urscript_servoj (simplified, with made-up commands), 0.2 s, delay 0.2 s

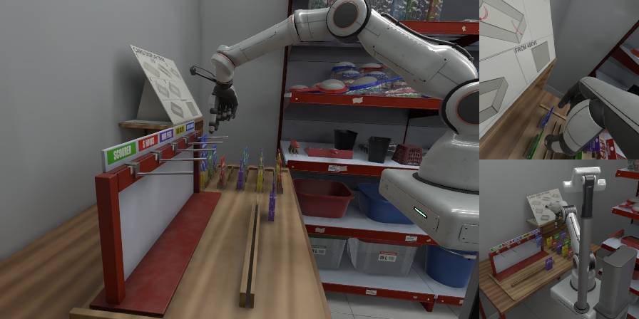R joints 28 48 60 -52 61 66, 735 -451 218, 15 2 -99, 1 -100 -1, 48, tips 21 18 177, 21 114 178, 9 62 105, -14 57 94, -31 55 85. Torso joints 588. Base. Camera 518 644 356, 9 -97 -24, -99 -10 4
servoj([0.4816, 0.8401, 1.0417, -0.9157, 1.0719, 1.1469])
rq_move(164)
set_thumb([0.021, 0.018, 0.177])
set_index([0.021, 0.114, 0.178])
set_middle([0.009, 0.062, 0.105])
set_ring([-0.014, 0.057, 0.094])
set_little([-0.031, 0.055, 0.085])
set_torso([0.588])
set_base([0.000, 0.000, 0.0000])

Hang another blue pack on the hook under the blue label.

servoj([0.5457, 0.9770, 0.9333, -0.8851, 0.9704, 1.1558])
rq_move(165)
set_ring([-0.014, 0.057, 0.093])
set_little([-0.030, 0.056, 0.084])
set_base([0.000, 0.000, -0.0001])
